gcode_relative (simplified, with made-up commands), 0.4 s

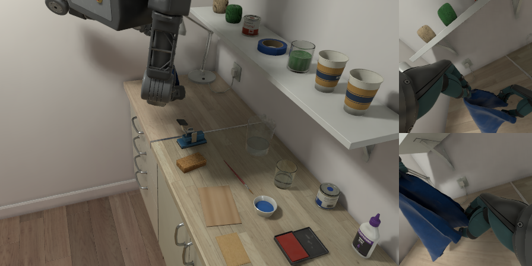R 350 103 132, 38 78 -51, 90 -44 1, 23, tips 15 28 124, 21 66 125, 4 65 126, -12 66 122. L 364 153 301, 17 -5 -98, -96 21 -17, 0, tips 15 -38 126, 21 -51 126, 4 -49 127, -12 -47 122. Base. Camera -646 -1049 958, 59 57 -57, 72 -69 6

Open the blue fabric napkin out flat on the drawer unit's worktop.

T1 G91 G1 X0.0 Y0.0 Z0.0 A0.0 B0.0 C0.0 S9.3
T1 M100 (thumb) -0.3 1.9 0.0
T1 M100 (index) 0.0 -5.3 0.1
T1 M100 (middle) 0.0 -6.8 0.1
T1 M100 (ring) 0.0 -5.4 0.1
T2 G91 G1 X0.0 Y0.0 Z0.0 A0.0 B0.0 C0.0 S0.4
